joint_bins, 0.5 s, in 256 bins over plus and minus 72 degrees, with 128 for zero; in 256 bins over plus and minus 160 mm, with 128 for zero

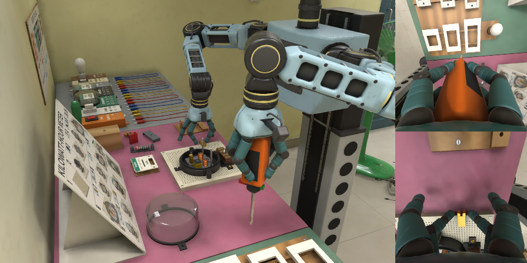R joints 89 55 -113 130 -107 74 80, 337 -176 28, 0 -4 -100, -100 3 0, 112, tips 18 -72 129, 19 57 134, -19 21 131, -19 -21 131. L joints 101 77 -82 102 -84 107 22, 432 393 258, 0 0 -100, 100 -9 0, 19, tips 19 17 130, 19 -18 130, -19 -17 130, -19 17 130. Torso joints 676. Base. Camera 718 868 612, -30 -84 -45, -94 34 -1

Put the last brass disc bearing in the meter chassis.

128 128 128 128 128 128 128 255 128 128 128 128 128 128 128 125 128 128 132 129 128 128 128 128 128 128 128 10 128 128 128 128 128 128 128 128 128 128 128 129 128 128 128 128
